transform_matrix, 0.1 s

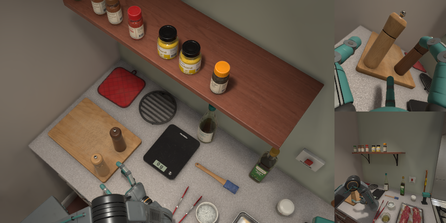R 421 8 1030, -2 100 2, 100 2 6, 116, tips 0 -66 147, 57 33 147, -57 33 147. Camera 291 -429 2341, 32 33 -89, 71 -70 -1
matrix: -0.064 0.998 -0.025 0.421 -0.024 0.023 0.999 0.008 0.998 0.065 0.023 1.030; gripper: 0.116; thumb: 0.000 -0.066 0.147; index: 0.057 0.033 0.147; middle: -0.057 0.033 0.147

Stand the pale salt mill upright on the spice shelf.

matrix: -0.022 1.000 0.015 0.420 -0.073 -0.017 0.997 0.013 0.997 0.021 0.073 1.023; thumb: 0.000 -0.067 0.147; index: 0.056 0.033 0.147; middle: -0.056 0.033 0.147
